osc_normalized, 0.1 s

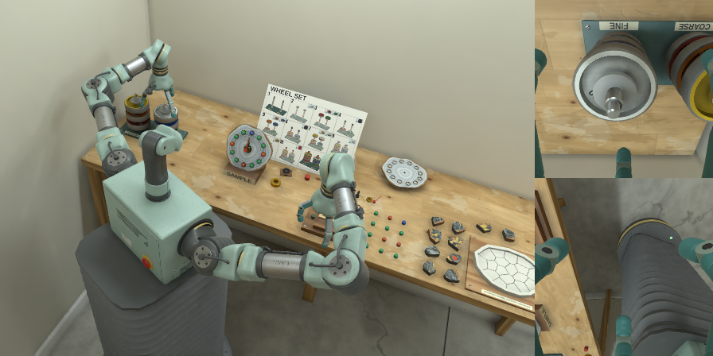R 353 -332 312, 0 1 -100, -99 17 0, 110, tips 0 -63 147, 54 31 147, -54 31 147. L 447 572 181, 0 -1 -100, -81 58 0, 142, tips 0 82 147, 71 -41 147, -71 -41 146. Base. Camera -492 -802 1409, 55 46 -70, 70 -71 10

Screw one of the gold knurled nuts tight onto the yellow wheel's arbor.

[0.000, 0.000, 0.000, 0.000, 0.000, 0.000, -0.55, 0.000, 0.000, 0.000, 0.000, 0.000, 0.000, 0.000, 0.000, 0.000, 0.004, -0.011, 0.056, -0.001, 0.002, -0.028, -1.00, 0.000, -0.030, 0.002, -0.022, 0.009, -0.001, 0.025, 0.020, 0.001, 0.000, 0.000, 0.000]
